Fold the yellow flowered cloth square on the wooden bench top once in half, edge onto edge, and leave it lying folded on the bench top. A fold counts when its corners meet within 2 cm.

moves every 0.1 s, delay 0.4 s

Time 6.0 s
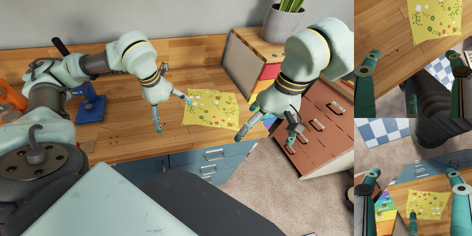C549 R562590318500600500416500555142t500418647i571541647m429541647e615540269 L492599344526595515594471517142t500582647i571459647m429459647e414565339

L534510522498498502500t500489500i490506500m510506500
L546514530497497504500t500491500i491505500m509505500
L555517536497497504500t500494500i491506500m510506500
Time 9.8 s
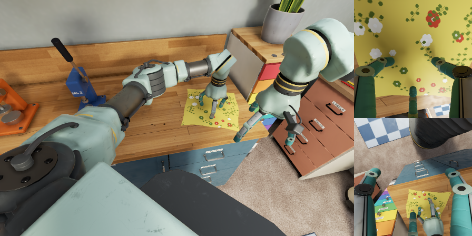C549 R562590318500600500416500555142t500418647i571541647m429541647e614540269 L542632379500600500593500538089t500552647i545474647m455474647e482572349

hold
hold
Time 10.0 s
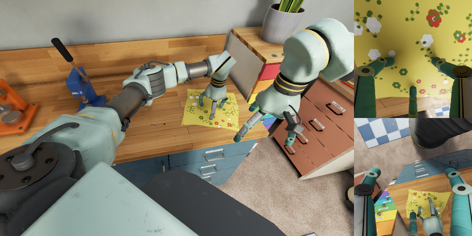C549 R562590318500600500416500555142t500418647i571541647m429541647e614540269 L542634379500600500593500538089t500552647i545474647m455474647e482572348

hold
hold
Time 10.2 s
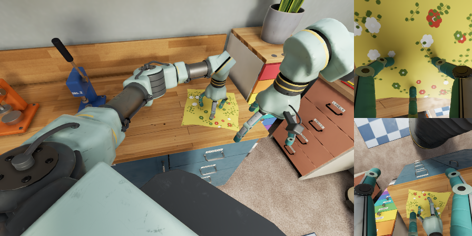C549 R562590318500600500416500555142t500418647i571541647m429541647e614540269 L542634379500600500593500538089t500552647i545473647m454473646e482573349

hold
L502501500
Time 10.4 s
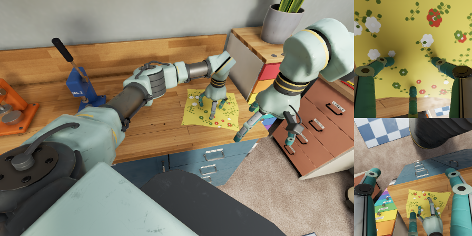C549 R562590318500600500416500555142t500418647i571541647m429541647e614540269 L542634379500600500593500538089t500552647i546474647m455474647e482572349

L503502497500498500500
L504502493500497500500
L506503486500494500500
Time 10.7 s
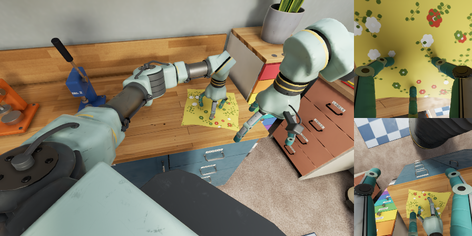C549 R562590318500600500416500555142t500418647i571541647m429541647e614540269 L542634379500600500593500538089t500552647i546474647m455474647e482572348

L508503479500491500500
L509503473500488500500m499500500
L511503468500486500500
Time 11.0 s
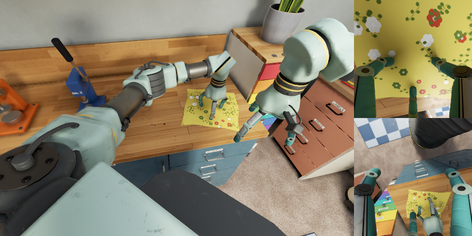C549 R562590318500600500416500555142t500418647i571541647m429541647e614540269 L542634379500600500592500538089t500552647i546474647m455474647e482572348

L511503466500485500500i499500500m498500500
L512503465500485500500
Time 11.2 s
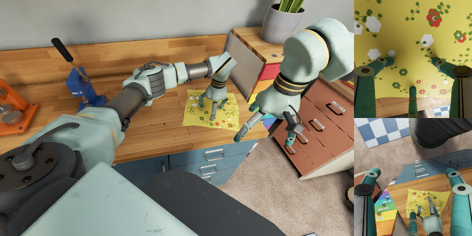C549 R562590318500600500416500555142t500418647i571541647m429541647e614540269 L543634377500600500592500540089t500552647i546474647m455474647e482573348

L511503466500485500500m497500500
L511503468500486500500
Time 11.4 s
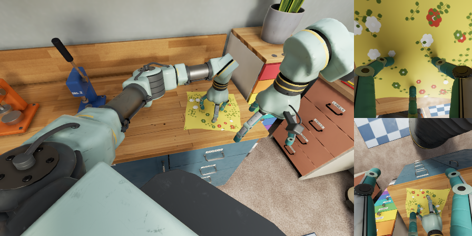C549 R562590318500600500416500555142t500418647i571541647m429541647e614540269 L544634374500600500589500545089t500552647i546474647m456474647e481574348

L509503474500489500500i498500500
L508503481500492500500m497499500
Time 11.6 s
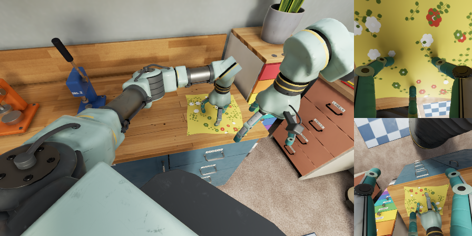C549 R562590318500600500416500555142t500418647i571541647m429541647e614540269 L546634368500600500585500552088t500552647i546474647m456474646e481575348

L505503488
hold
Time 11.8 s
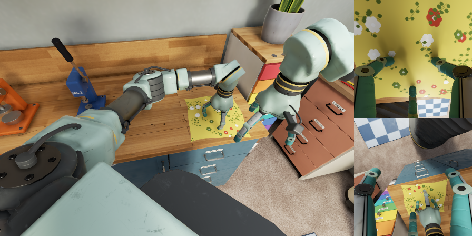C549 R562590318500600500416500555142t500418647i571541647m429541647e614540269 L547634363500600500581500559088t500552647i546474646m456474646e481577348

Lm497499501
hold
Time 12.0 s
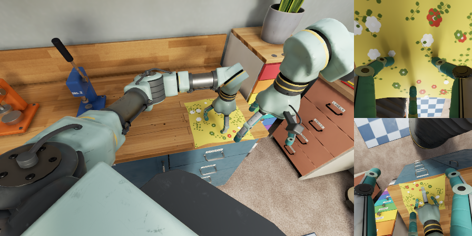C549 R562590318500600500416500555142t500418647i571541647m429541647e614540269 L548634359500600500577500564088t500552647i546474646m456474646e482578347

hold
Li499499501
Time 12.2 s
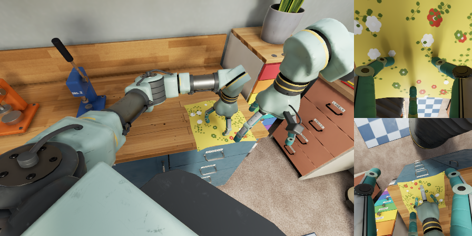C549 R562590318500600500416500555142t500418647i571541647m429541647e614540269 L549634356501600500574499567089t500552647i546474646m455474646e482578347

hold
R502501500501498500500t500508500i493496500m507496500 L502501500501499501500t500503499i502497500m494497500
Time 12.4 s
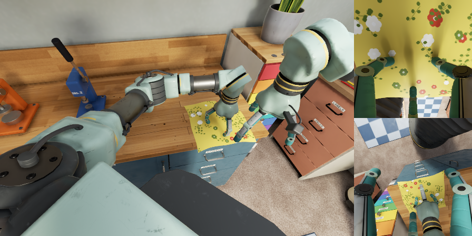C549 R562590318500600500416500555142t500418647i571541647m429541647e614540269 L549634356501600500574500567088t500552647i545474646m455474646e482579347

R502501500502496499500t500512500i490494500m510494500 L501496500503499501500m494496500
R503502501505491498500t500511500i490494500m510494500 L500489498505500501500i503497500m494496500e491488506
R504504501508486496500t500508499i491495499m509495499 L498480494508500502500t500501500i502499500e489477509
R507507502510481495500t500506500i491495500m509495500 L496475490511500502500i501501500m501501500e489469511
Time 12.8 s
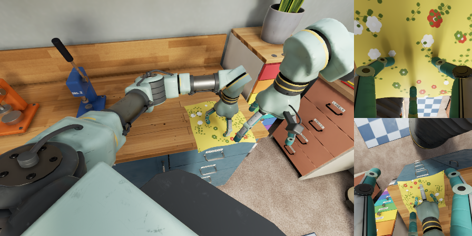C549 R562590318500600500416500555142t500418647i571541647m429541647e614540269 L549634356501600500574500567089t500553647i545474647m454474647e482579347

R509510504511479494500t500505500i491495500m509495500 L493473485512500503500m503502500e488465511
R512514506511478494500t500506500i490494500m510494500 L490476481512500503500t500491500i493505500m507504500e490468509
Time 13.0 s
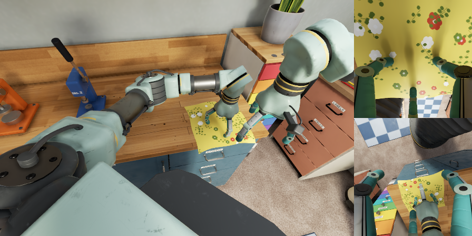C549 R562590318501600501415500553128t500428647i563536647m437536647e614540268 L549633355500600501574499568095t500555646i546472647m450472647e483578347

R514517508512478494500t500507500i490494500m510494500 L488479477512500503500t500489500i491506500m510505500e489468508
R516520509512478495500t500508500i490494500m510494500 L486484475512500503500i496502500m510505500e492471506
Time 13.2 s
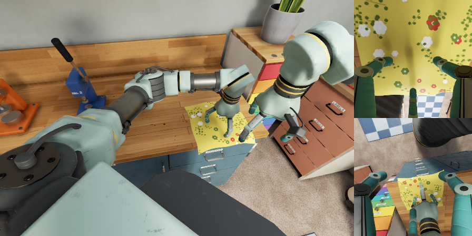C549 R562591318503600506411500546117t500432647i557533647m443533647e615540268 L549630354499600506574497567098t500555646i547471647m448470647e482576347

R518523510512478495500t500508500i491495500m509495500 L484487473512500503500i496502500m504502500e494470505
R519525510512478495500t500508500i496498500m504498500 L483491471511500503500t500501500i499500500e495472504
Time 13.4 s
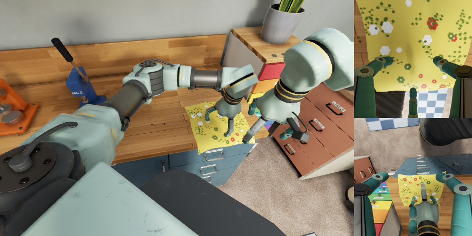C549 R564592319505599512407500536107t500435647i552530647m448530647e617540267 L547626352498599513574493567096t500555646i548472647m450472647e482570349

R520528511512478494500t500508500i497498500m503498500 L482494470511500503500t500496500i493504499m505503499e500472502
R520530512512478494500t500509500 L482498469511500503500t500499500i498501500m502501500e505474500
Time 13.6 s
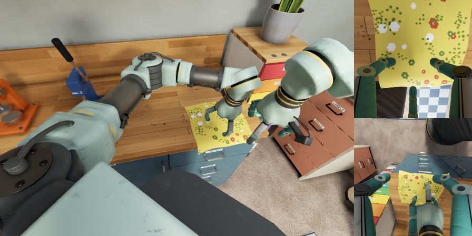C549 R566595321506598519403501524095t500440647i546526647m454526647e618541265 L545622349497598519574490567081t500547646i542476647m456475647e482565350

R520533513512478494500t500501500i494497499m506497499 L482502470511500503500t500495499i495503499m506504499e508476499
R519535513511478494500t500508499i485491497m515491497 L482506471511500503500t500501500i502499500m499500500e514480496
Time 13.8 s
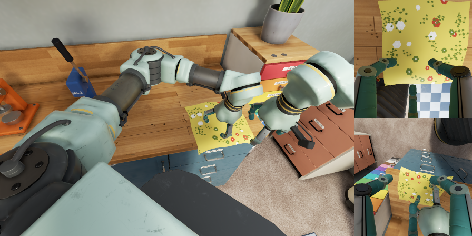C549 R568598322506596526401503513083t500445647i541523647m459523647e621543262 L543620345495597526574486566077t500545646i541476647m459476647e482561351

R519536514512478494500t500503499i496498499m504498499 L482510472511500503500m499500500e520482493
R518537513512478494500t500502500i504502501m496502501 L483515474512500503500e524486492
